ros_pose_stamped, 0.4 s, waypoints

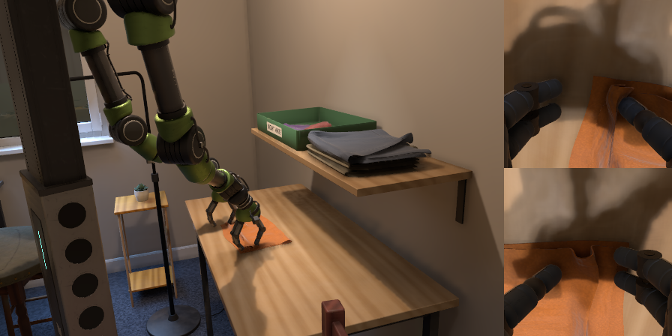R 455 -19 23, -5 3 -100, -98 20 5, 45, tips 0 -32 145, 12 30 147, -12 30 147. L 493 214 23, -13 6 -99, 95 -29 -14, 48, tips 0 35 145, 12 -30 146, -12 -31 146. Base. Camera -324 -1125 670, 57 78 -27, 79 -61 -6
right_pose: {position: {x: 0.4548, y: -0.0188, z: 0.0233}, orientation: {x: 0.634, y: -0.773, z: -0.024, w: 0.010}}
right_gripper: {position: 0.0449}
right_thumb: {thumb_x: 0.0000, thumb_y: -0.0318, thumb_z: 0.1453}
right_index: {index_x: 0.0115, index_y: 0.0304, index_z: 0.1468}
right_middle: {middle_x: -0.0115, middle_y: 0.0300, middle_z: 0.1467}
left_pose: {position: {x: 0.4931, y: 0.2142, z: 0.0232}, orientation: {x: -0.802, y: -0.594, z: 0.036, w: 0.062}}
left_gripper: {position: 0.0485}
left_thumb: {thumb_x: 0.0000, thumb_y: 0.0353, thumb_z: 0.1452}
left_index: {index_x: 0.0115, index_y: -0.0300, index_z: 0.1464}
left_middle: {middle_x: -0.0115, middle_y: -0.0306, middle_z: 0.1463}
base: {forward: 0.0000, left: 0.0000, turn_left: 0.000}

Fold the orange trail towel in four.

right_pose: {position: {x: 0.4552, y: -0.0192, z: 0.0243}, orientation: {x: 0.634, y: -0.773, z: -0.024, w: 0.010}}
right_gripper: {position: 0.0450}
right_thumb: {thumb_x: 0.0000, thumb_y: -0.0321, thumb_z: 0.1452}
right_index: {index_x: 0.0115, index_y: 0.0307, index_z: 0.1468}
right_middle: {middle_x: -0.0115, middle_y: 0.0310, middle_z: 0.1466}
left_pose: {position: {x: 0.4928, y: 0.2139, z: 0.0229}, orientation: {x: -0.802, y: -0.593, z: 0.038, w: 0.064}}
left_thumb: {thumb_x: 0.0000, thumb_y: 0.0347, thumb_z: 0.1462}
left_index: {index_x: 0.0115, index_y: -0.0300, index_z: 0.1468}
left_middle: {middle_x: -0.0115, middle_y: -0.0300, middle_z: 0.1467}
base: {forward: 0.0000, left: -0.0001, turn_left: 0.000}
